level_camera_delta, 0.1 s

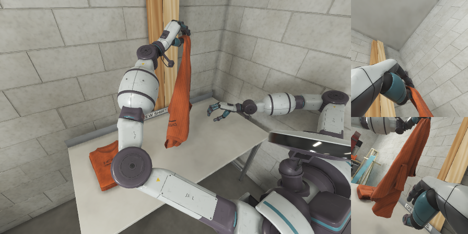R 280 695 911, -64 77 2, -75 -63 23, 40, tips 21 27 153, 30 88 154, 6 88 155. L 53 168 867, 59 25 77, -16 97 -20, 0, tips 25 -49 152, 31 -69 155, 6 -65 153. Base. Camera 1004, 1 61 79, 100 -2 0

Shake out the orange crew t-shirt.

R500500500t500500499i500501500m500500500 L500500500t499479492i498517493m500504497 B500500500
